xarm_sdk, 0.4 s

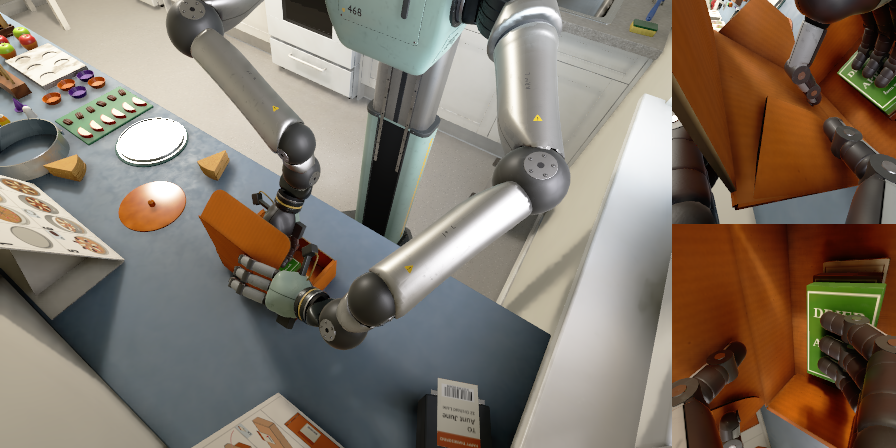R 568 29 950, 56 -4 -83, -82 3 -56, 65, tips 0 -43 145, 23 39 147, 0 39 147, -23 39 147. L 632 80 1034, -5 -90 -44, -52 40 -76, 68, tips 0 45 145, 23 -42 147, 0 -41 147, -23 -42 147. Base. Camera 818 382 1672, -48 -32 -81, -59 81 3
right.set_servo_cartesian([568.5, 29.1, 949.7, -145.6, -0.6, -92.7])
right.set_gripper_position(438)
right.move_thumb(0.0, -43.4, 144.8)
right.move_index(23.0, 39.5, 146.6)
right.move_middle(0.0, 39.2, 146.6)
right.move_ring(-23.0, 38.7, 146.6)
left.set_servo_cartesian([631.5, 79.6, 1033.9, -120.2, -29.0, -167.2])
left.set_gripper_position(461)
left.move_thumb(0.0, 44.9, 144.9)
left.move_index(23.0, -41.6, 146.9)
left.move_middle(0.0, -41.2, 146.6)
left.move_ring(-23.0, -41.7, 147.0)
base.move(0.0, 0.0, 0.0)

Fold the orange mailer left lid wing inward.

right.set_servo_cartesian([567.7, 28.7, 941.3, -145.2, -0.7, -92.8])
right.set_gripper_position(412)
right.move_thumb(0.0, -38.4, 144.7)
right.move_index(23.0, 36.0, 146.5)
right.move_middle(0.0, 36.8, 146.4)
right.move_ring(-23.0, 36.3, 146.5)
left.set_servo_cartesian([627.8, 90.5, 1028.6, -123.8, -37.7, -160.7])
left.set_gripper_position(187)
left.move_thumb(0.0, 14.6, 139.0)
left.move_index(23.0, -27.0, 144.7)
left.move_middle(0.0, -25.6, 144.4)
left.move_ring(-23.0, -26.4, 144.7)
